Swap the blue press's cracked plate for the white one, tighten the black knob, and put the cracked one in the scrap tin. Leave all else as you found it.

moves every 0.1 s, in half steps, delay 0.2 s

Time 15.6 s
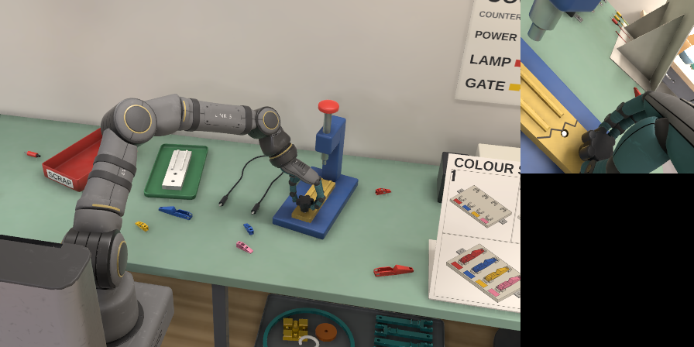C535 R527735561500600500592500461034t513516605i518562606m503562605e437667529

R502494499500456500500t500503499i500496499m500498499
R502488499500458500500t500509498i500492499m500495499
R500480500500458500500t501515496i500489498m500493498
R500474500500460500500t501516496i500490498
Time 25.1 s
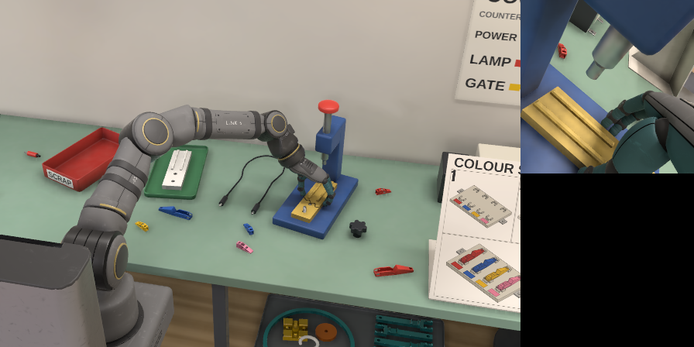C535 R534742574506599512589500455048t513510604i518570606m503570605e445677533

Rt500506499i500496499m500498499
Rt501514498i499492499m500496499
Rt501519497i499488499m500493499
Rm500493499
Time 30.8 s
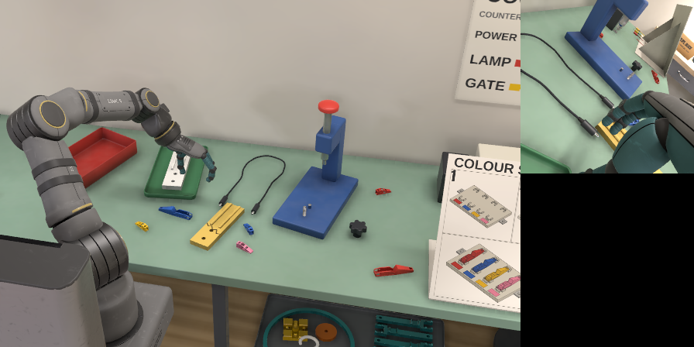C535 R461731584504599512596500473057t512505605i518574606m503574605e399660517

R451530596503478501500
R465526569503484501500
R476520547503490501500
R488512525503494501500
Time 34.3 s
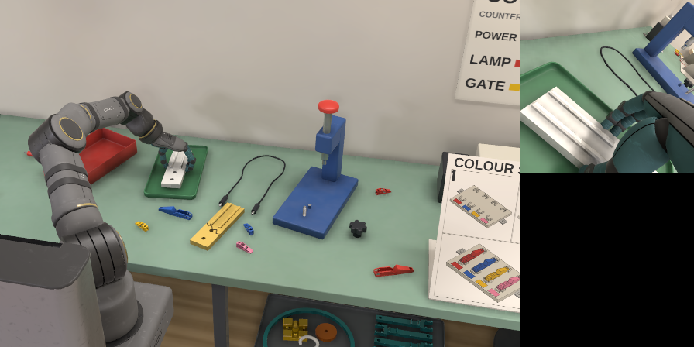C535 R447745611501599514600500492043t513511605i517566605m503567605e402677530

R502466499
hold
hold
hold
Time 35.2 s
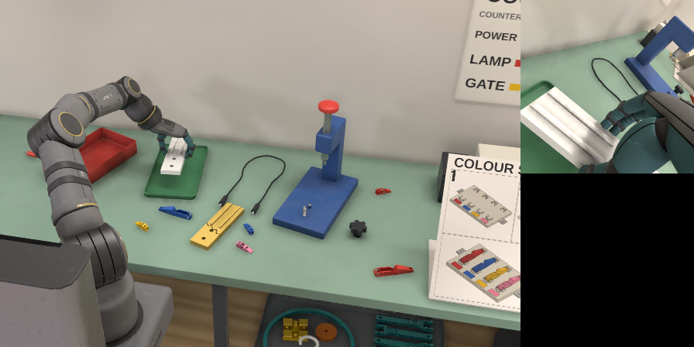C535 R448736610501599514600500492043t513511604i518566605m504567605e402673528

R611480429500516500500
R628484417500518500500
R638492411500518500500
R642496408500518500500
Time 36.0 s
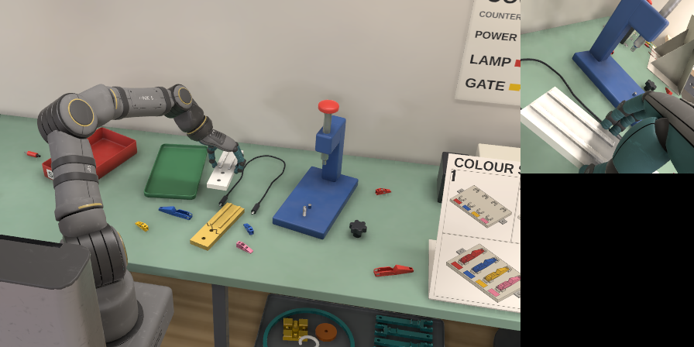C535 R483731588503599514597500476043t513511604i518566605m504567605e411662524

R637502412502518499500
R630504418500518500500
R617508434500516500500
R603508455500514500500
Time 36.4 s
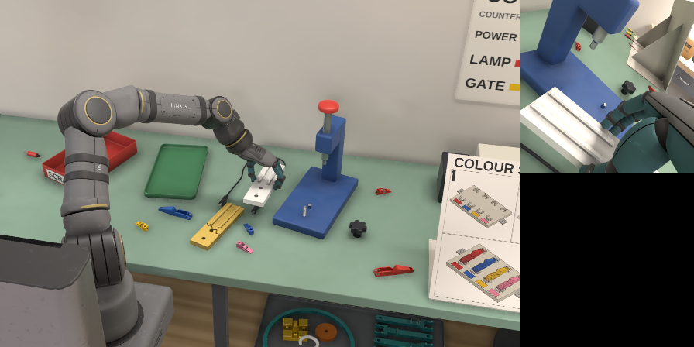C535 R507731572505599514594500465043t513511604i518566605m504567605e421661525

R583508490
R567506521499506498500
R550506546
R538504554
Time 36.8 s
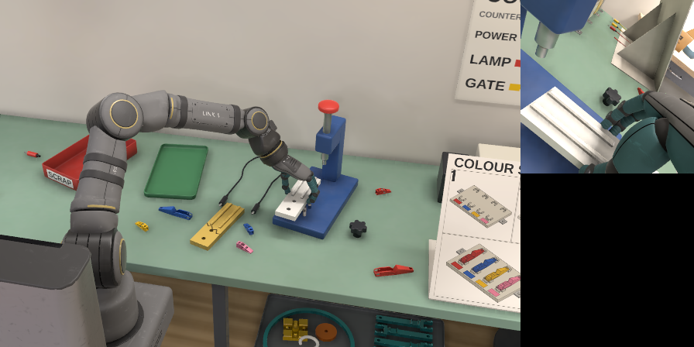C535 R525733563506599514590500457043t513511604i518566605m504567605e433664527

R525504548502500499500
R516502535
R508500518
hold
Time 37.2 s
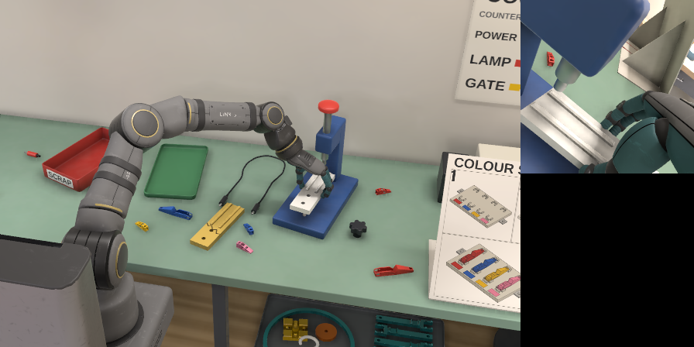C535 R533734571507599513590500456043t513511604i518566605m504567605e441672531

hold
hold
hold
Rt502520497m499491499
R500500500
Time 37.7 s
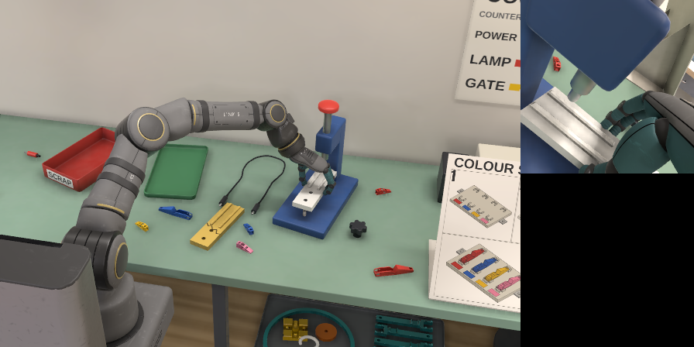C535 R534734574507599514590500456043t513511604i518566605m504567605e443673532

hold
R501502502
R501506502
R500508500503500501500
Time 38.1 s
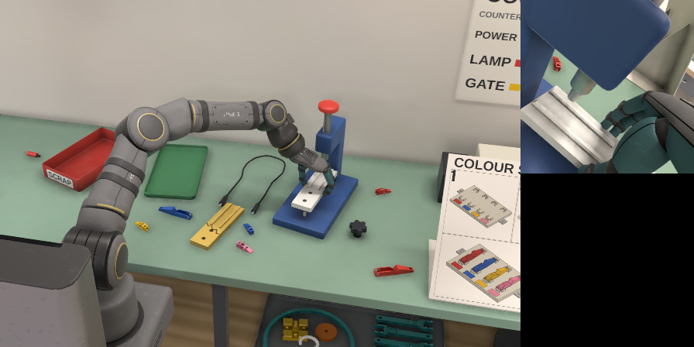C535 R534734574507599514590500456043t513511605i518566605m503566606e443673532

R500512500
R499512498
R500512500
R500508500
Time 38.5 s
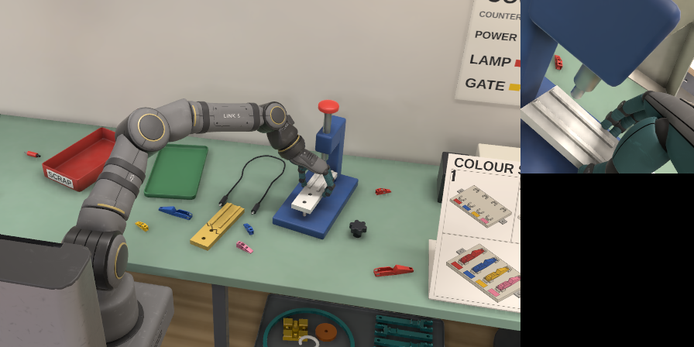C535 R534736574507599515590501456043t513511605i518566605m503566606e443674532

hold
hold
hold
hold
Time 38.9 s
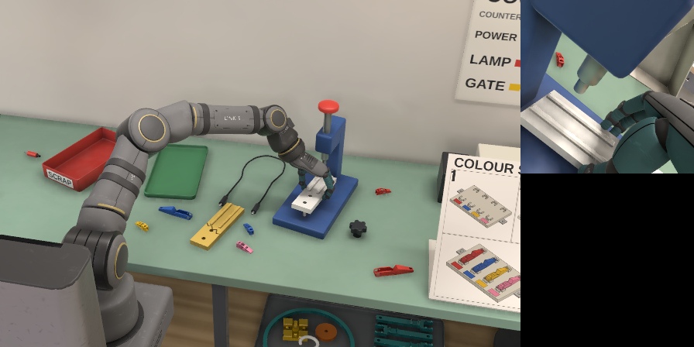C535 R534737574506599515590501456043t513511605i518566605m503566606e443674532

hold
R498500501
Rt500520496m501492498
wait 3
R502500499
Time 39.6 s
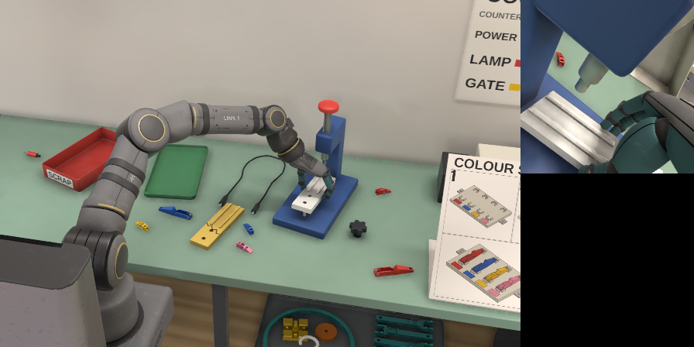C535 R534737574506599515590501456043t512511604i518566605m503566606e443674532

hold
R504500499
R502500499
R502500499
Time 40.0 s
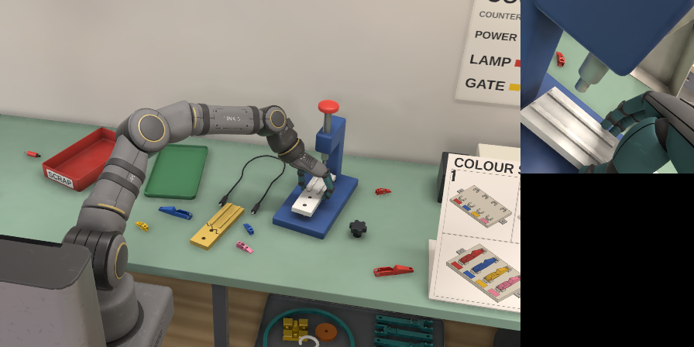C535 R534738574506599515590501456043t512511604i518566605m503566606e443674532

hold
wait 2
R500502500
R500504500
R500512500
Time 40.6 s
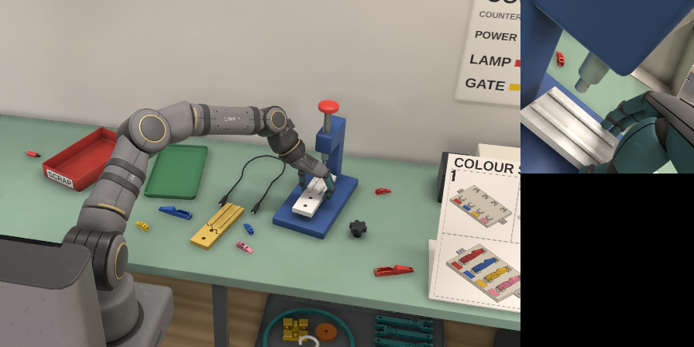C535 R534738574506599515590501456043t512511604i518566605m503566606e443675532

R499516498
R499520498
R499520498t501515498i500491499m500494499
R500516500t500505500i500497500m500498500
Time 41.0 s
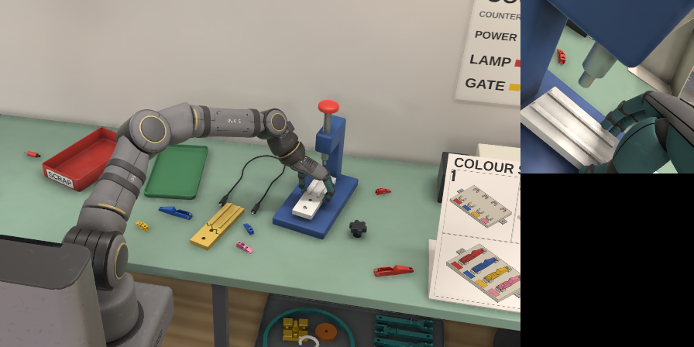C535 R534740574506599515590501456043t512511604i518566605m503566606e444675532

R500510500t500499500i500501500m500501500
Rt500499500i500501500m500501500
Rt500499500i500502500m500502500
Rt500498500i500502500m500503500
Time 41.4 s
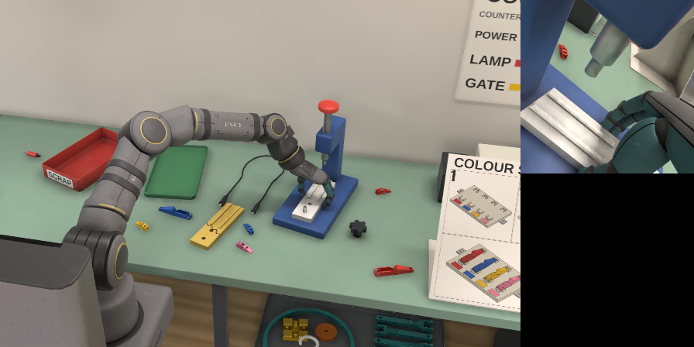C535 R534743574506599515590501456046t512509604i518567605m503567606e444676533

Rt500495500i500505500m500506500
Rt500497500m500507500
hold
R502492499t501501500m500504500
R501482497
R503468484498496501500m500501500
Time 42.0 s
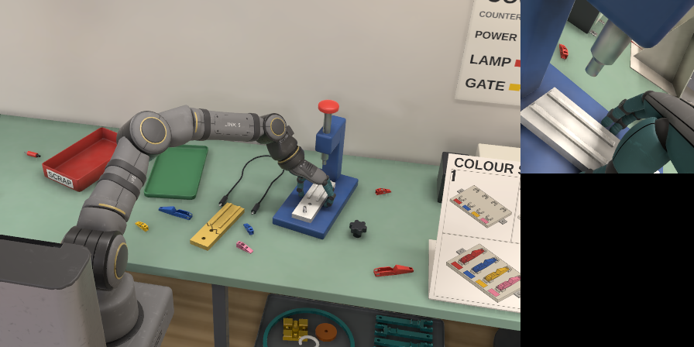C535 R534743574506599515590501456055t512505605i518572605m503573605e444676533

R506460464498492501500t500503500i500497500m500498500
R514462431496484501500t500504500m500495500
R526472404494476502500
R548488396489462504500t500503500i500498500m500499500
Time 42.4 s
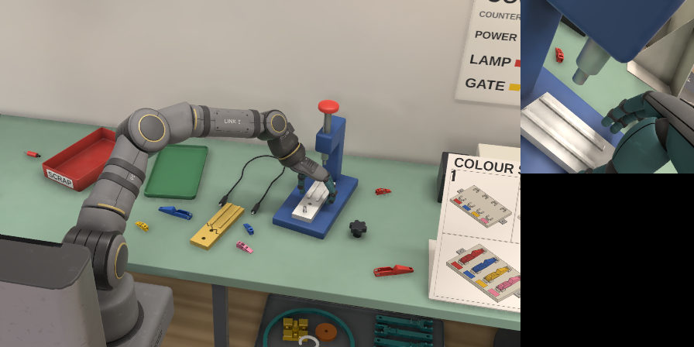C535 R534739572506599514591501458055t513506604i518572605m503575605e443673531

R571500405484450503500t500509499i499493499m500498499
R591510434482440502500t499500500i500499500m500498500
R600516459484438502500t500498500
R586518478487448500500
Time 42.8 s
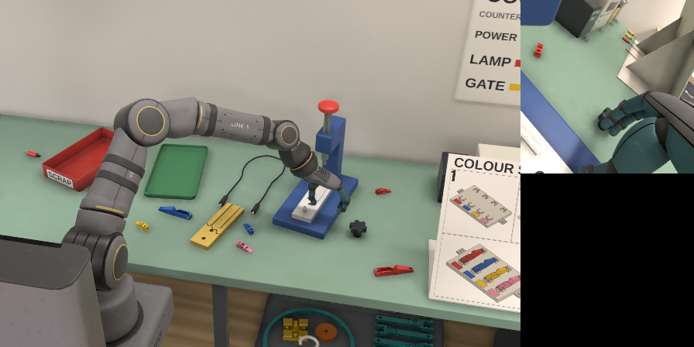C535 R541736556502599510597500476045t513512604i518567605m503571605e447663524

R564516488491464499500
R533510497495480498500i500501500
hold
R503500501
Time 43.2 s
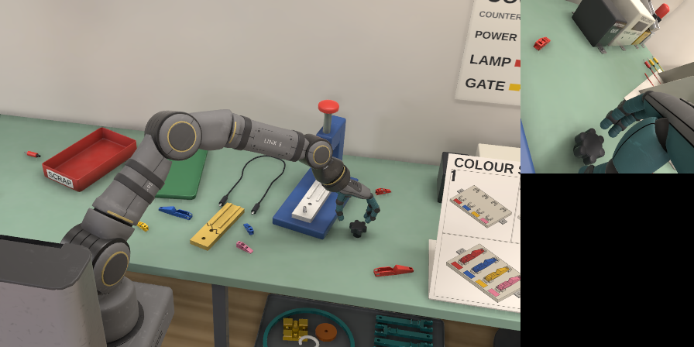C535 R555738550500600501600500507046t513510604i518568605m503569605e461665516

hold
hold
R501506502
R501512502
R501524502
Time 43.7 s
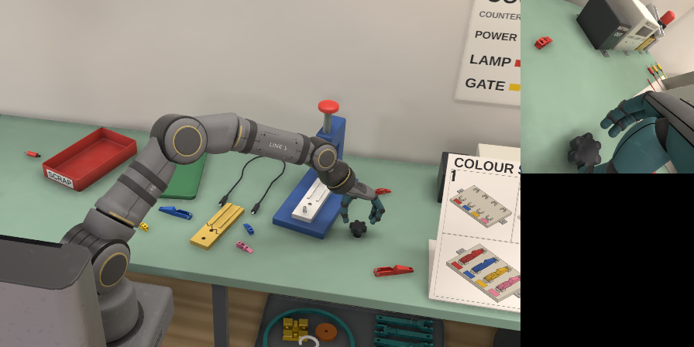C535 R557739550500600500599500511047t513510604i518569605m503569605e463666516

R500528500501500502500t500503500i500497500m500497500
R499528498t500505500i500495500m500495500
R502520499t500505500i500495500m500495500
R500512500t500504500i500495500m500495500
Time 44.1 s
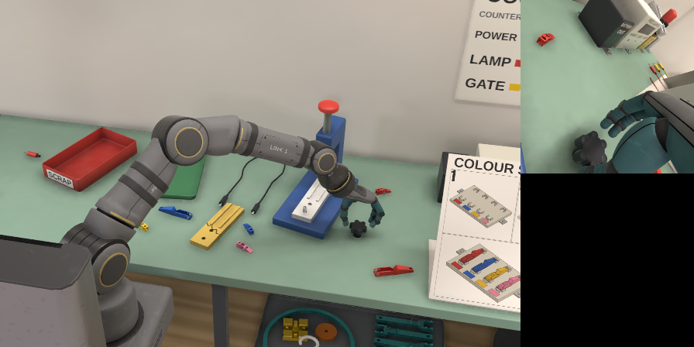C535 R557742550500600500599500511046t513510604i518568605m503568605e464667516

Rt500504500i500495500m500495500
Rt500504500i500495500m500495500
Rt500504500i500495500m500495500
Rt500502500i500498500m500499500
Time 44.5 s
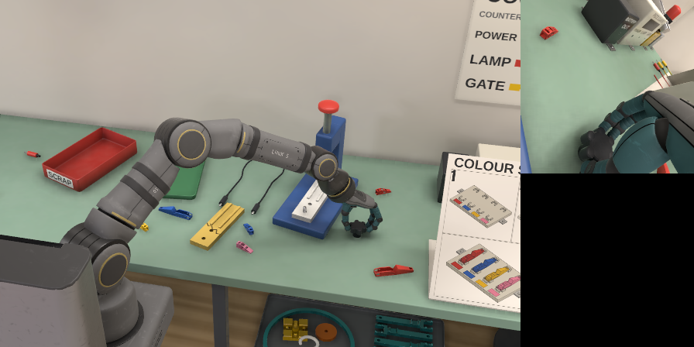C535 R557745550500600501599500511034t513516604i518562605m503562605e464668516

R500498500t500509499i499495499m500498499
R500494500t501515497i499492498m500496498
R500488500t501517496i499491497m500495498
R500470500t501517496i500489497m500492498
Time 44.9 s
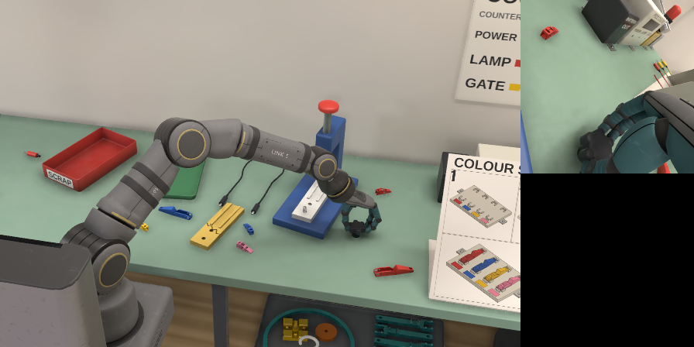C535 R557745550500600501599500511031t513516605i518559606m503560606e464668516

R500454500
R500446500
R500452500
R500470500
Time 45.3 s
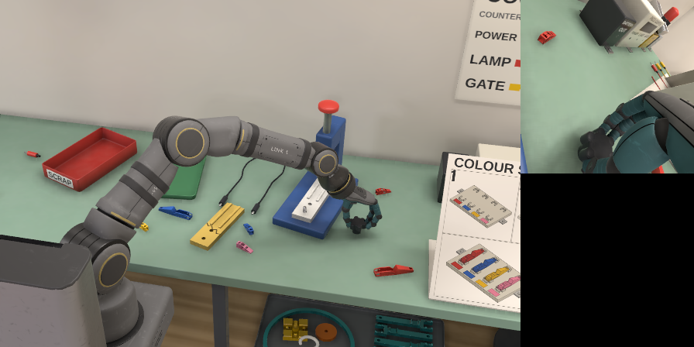C535 R557741550500600501599500511029t513518604i518559605m503559605e464667516

hold
R500496500
hold
hold
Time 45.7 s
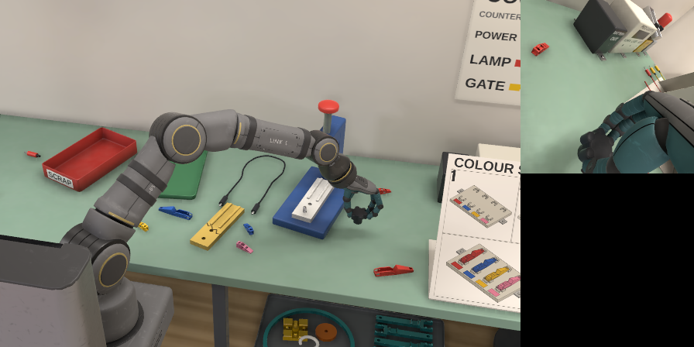C535 R557735550500600501599500511029t513518605i518558605m503559605e463665515

R492494503500492500500
R481490507500482500500
R462482513500464500500
R444480522500448500500
R429480527500432500500
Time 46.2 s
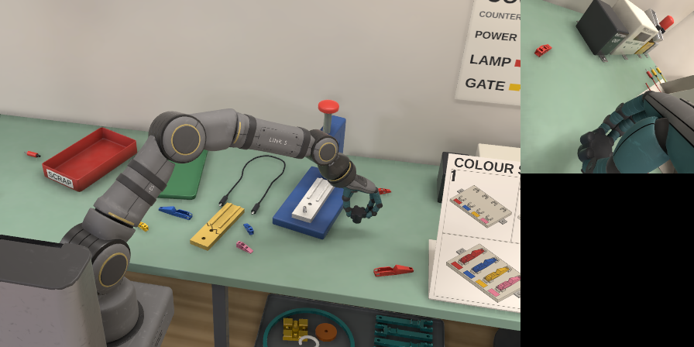C535 R556734550500600500599500515029t513518605i518558605m503559605e462663514

R419486530500424500500
R416492532500418500500
R416496533501418502500
R421498530501424502500
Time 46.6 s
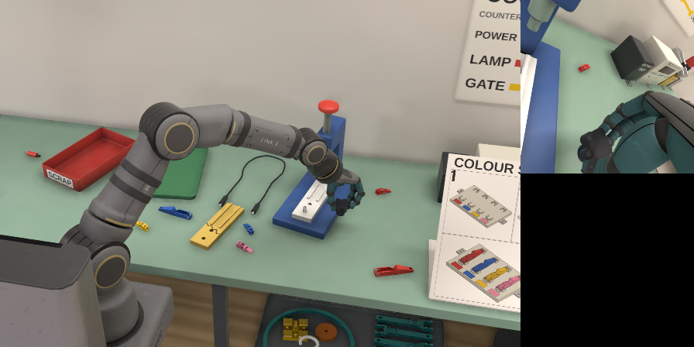C535 R546732554500600500588500547029t513518605i518558605m503559605e460655504

R431500526501432502500
R446500521501448502500
R463502515501464502500
R480502509501480502500
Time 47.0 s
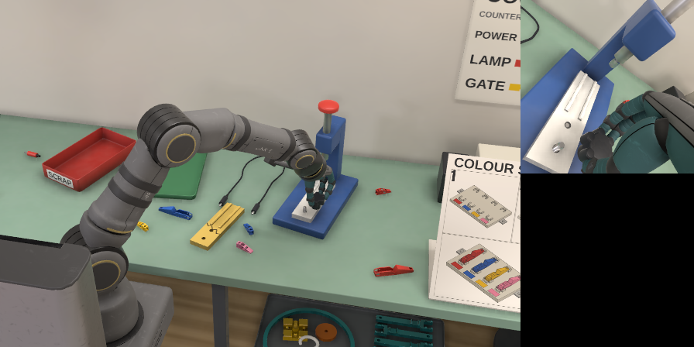C535 R532731559500600500559500581029t513518605i518558605m503559605e462651494

hold
hold
hold
R500500500
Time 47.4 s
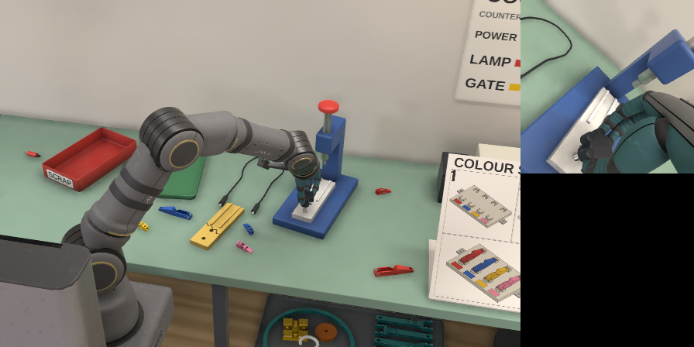C535 R527731561500600500545500589029t513518605i518558605m503559605e463651492

R500502500
R500506500
R501510502
R501514502
R500516500
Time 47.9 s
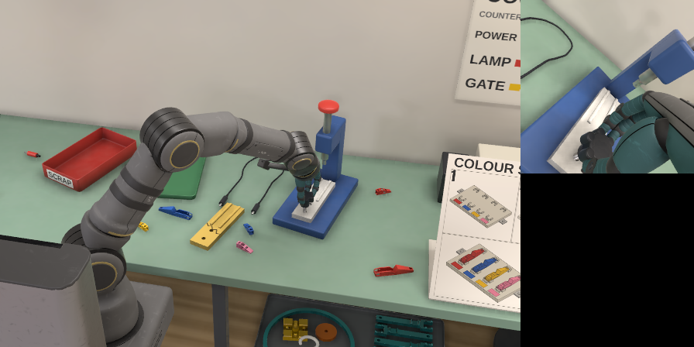C535 R527732561499600500545500589029t513518605i518558605m503559605e464651492

R498516501
R498514501500504500500
R500508500500518500500
R500504500500536500500
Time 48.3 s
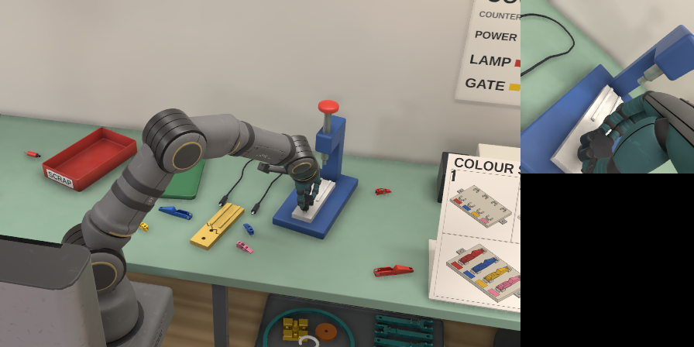C535 R527734561499600500545500589029t513518605i518558605m503559605e465652492

R499502498498552501500
R498502501500564500500
R498502501500570500500
R498502501500574500500
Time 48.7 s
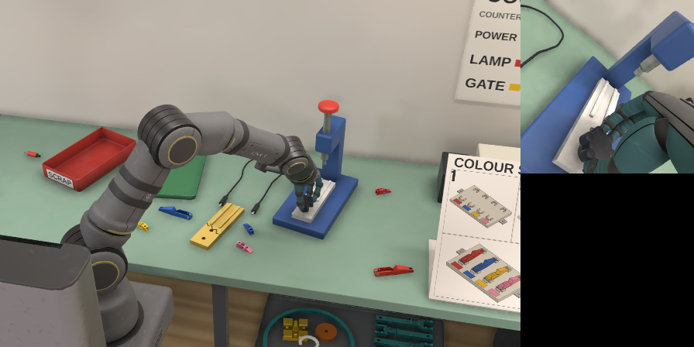C535 R528735561499600500559500581027t511519604i518557605m503559605e461651495

R500502500500574500500
R500502500497574499500t505516496i499492498
R501500502499574498500
R501500502499572498500
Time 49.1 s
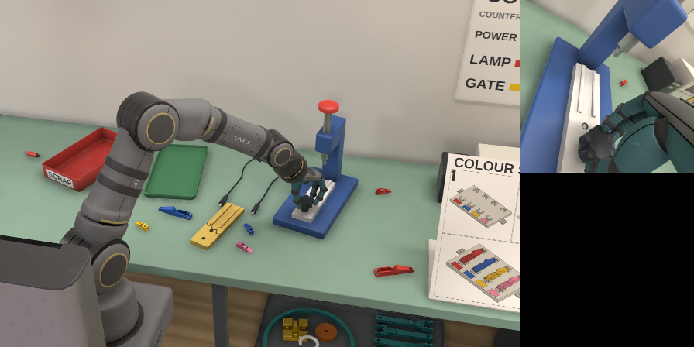C535 R527736560498600501586501551026t510519604i518557605m503559605e450650506

R501500502499562498500
R501500504499550498500
R501500504499530498500
hold
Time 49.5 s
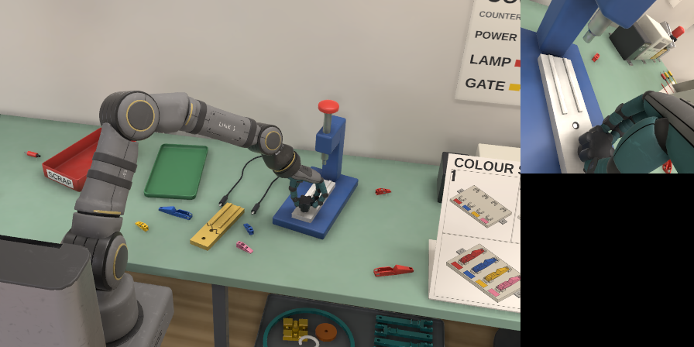C535 R527735560499600501599501512026t512519604i518557605m503558605e440656518

hold
hold
Rt504512498i500494499m501495499
Rt501504500i500498500m500498500
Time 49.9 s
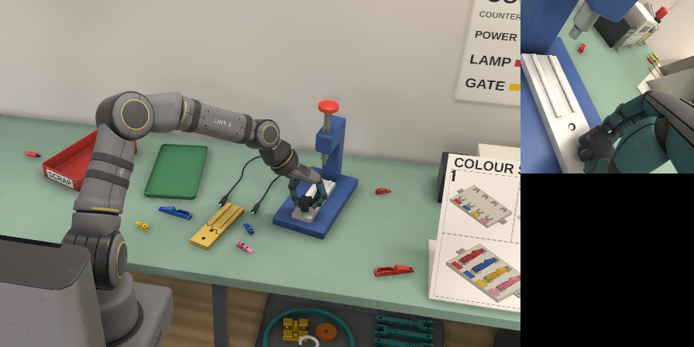C535 R527735560500600501600500499026t511519604i518557605m503559606e438658522

Rt500499500i500501500m500501500
Rt500499500
R503500501t500499500i500502500m500502500
R504500501t501499500i500503500m500503500
R508500499t501495500i500507500m500507500
R510500499t502489499i500512500m501511499
R512498498t503483499i500515500m501514499
R512498498t503485499
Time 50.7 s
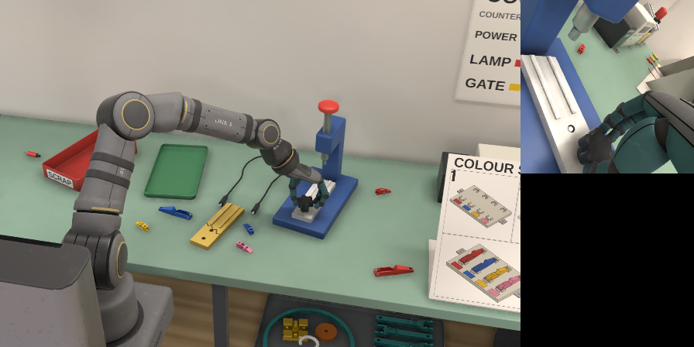C535 R528735560500600501600500499035t510514604i518561605m502563606e438659522

R512498498t501495500i500506500
R512498498t500501500
R510498499t499503501
R510498499
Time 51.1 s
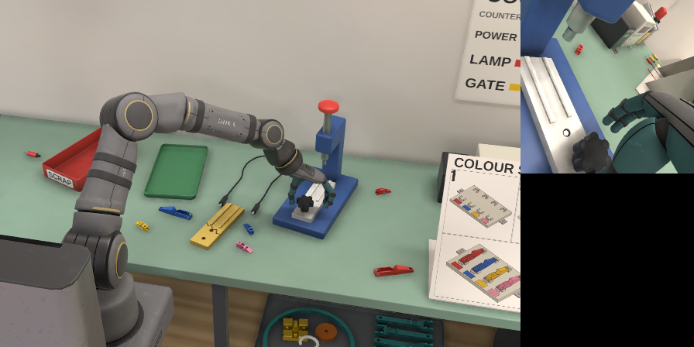C535 R530735560500600501600500499065t513499604i518575605m503576605e440659522

R510500505
R510500511
R514500521t501502500
R517500526t502504500
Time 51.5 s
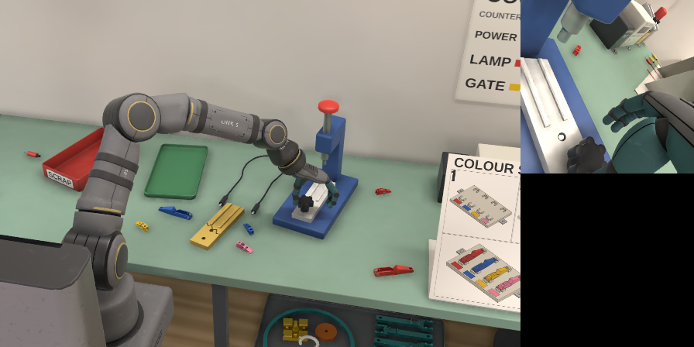C535 R532735560500600501600500499064t512500604i518576605m503577605e441660522

R523500524499502498500t504506500
R531500515t504508501
R535500503t503509501
R535500490500500500500
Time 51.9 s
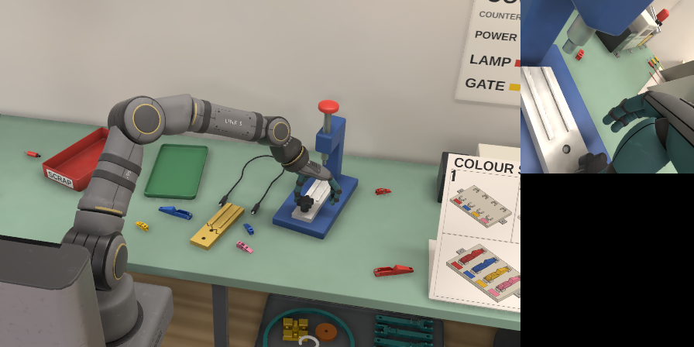C535 R534735563500600501600500499067t512497604i518576605m503577605e443662524

R528500477t497510500
R521500469t494510500
R509500465t491508500
R498500463t490503500
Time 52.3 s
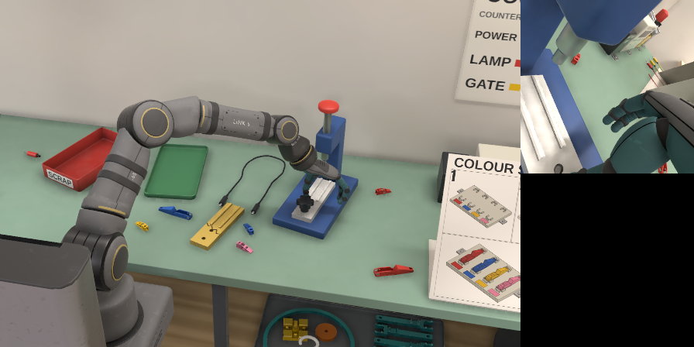C535 R538735564500600500600500498063t520501604i518576605m503577605e447664524

R483500470t489499500
R473500478t490494500
R467502490t493492500
R467502503t497490500
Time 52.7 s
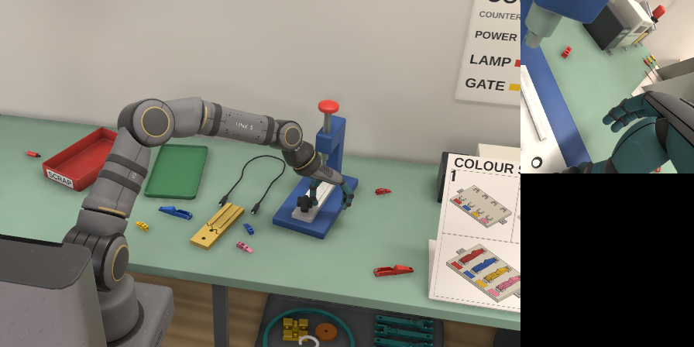C535 R539735558500600501600500498052t514512604i518576605m503577605e447662522

R471502514t500489499
R477500525t503489499
R486500532t506490499
R497500535t508493500
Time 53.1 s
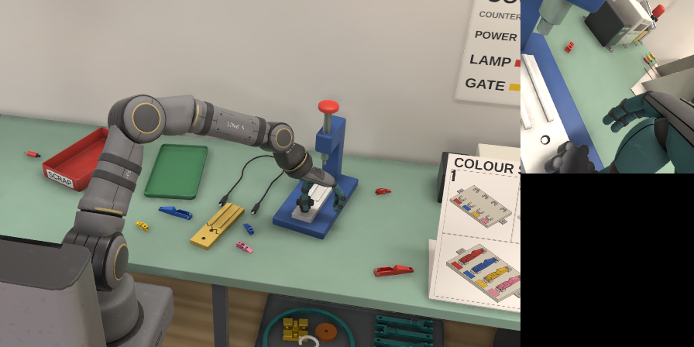C535 R535735557500600500600500499057t505507604i518576605m503577605e443660522

R511500532t510497501
R522500526t510500501
R529500515t510503501
R533500503t507506501
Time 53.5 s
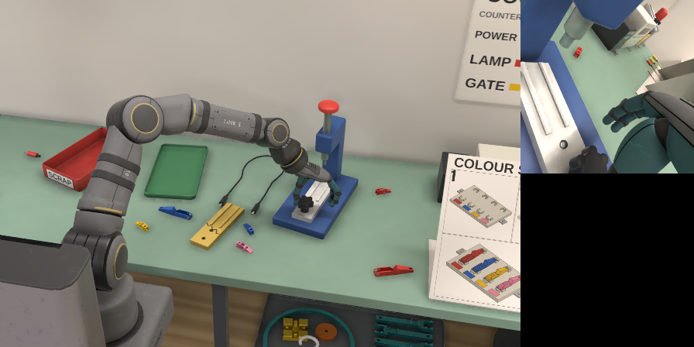C535 R533735562500600500600500499069t507495603i518576605m503577605e443662524

R533500491t503507501
R527500480t499508501
R517500471t496509501
R509500465t495509501
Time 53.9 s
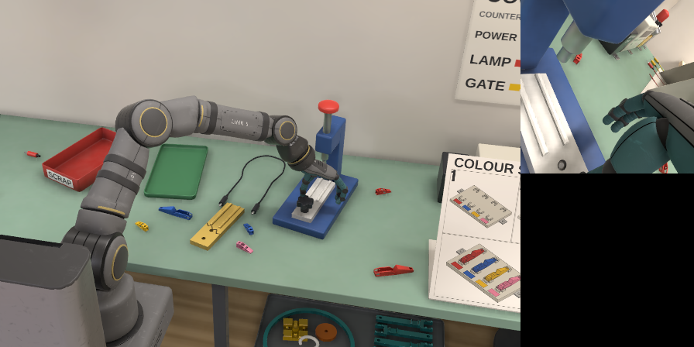C535 R538735564500600500600500499068t520496604i518576605m503577605e446664525

R496500463t493506501
R486500467t490502500
R474502475t488497500
R468502486t486491500
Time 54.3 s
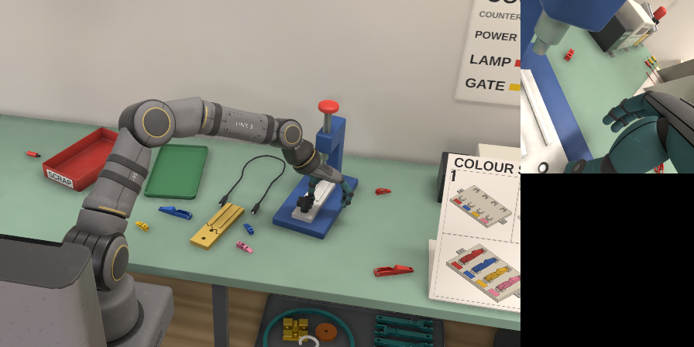C535 R540735560500600501600500498056t525508605i518576605m503577605e447663523

R463502502t484486499
R465502516t488483499
R476502528t494483498
R485502531t502486499
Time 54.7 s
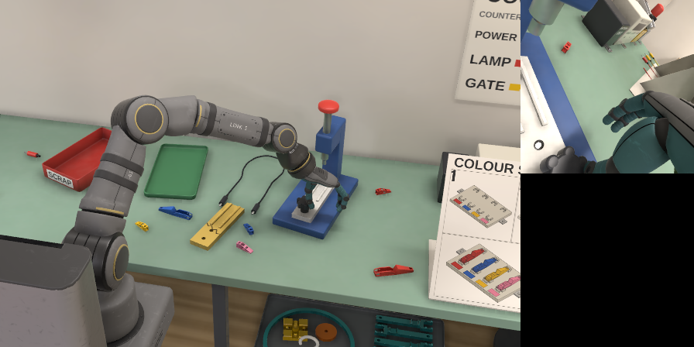C535 R536735557500600500600500498050t510514604i518576605m503577605e444660522

R493502524t505490499
R496500514t509494500
Rt510498501
Rt510502501
